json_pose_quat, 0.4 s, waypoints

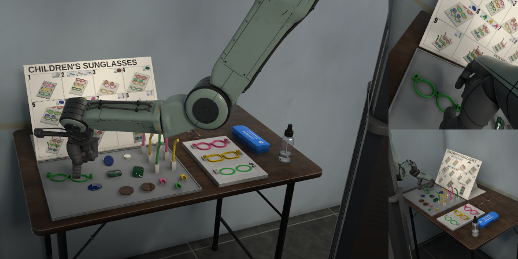R 656 -72 35, 1 0 -100, 41 -91 0, 28, tips 22 24 128, 22 89 130, 8 52 89, -13 48 80. Base. Camera 8 897 722, 27 -86 -43, -94 -33 6
{"arm": {"position": [0.656, -0.072, 0.035], "rotation": [0.001, -0.977, -0.211, -0.003], "gripper": 0.028, "thumb": [0.022, 0.024, 0.128], "index": [0.022, 0.089, 0.130], "middle": [0.008, 0.052, 0.089], "ring": [-0.013, 0.048, 0.080]}, "base": [0.000, 0.000, 0.000]}

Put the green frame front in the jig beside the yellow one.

{"arm": {"position": [0.655, -0.072, 0.003], "rotation": [0.003, -0.983, -0.184, 0.006], "gripper": 0.027, "index": [0.021, 0.089, 0.130], "middle": [0.008, 0.052, 0.090], "ring": [-0.013, 0.048, 0.079]}}
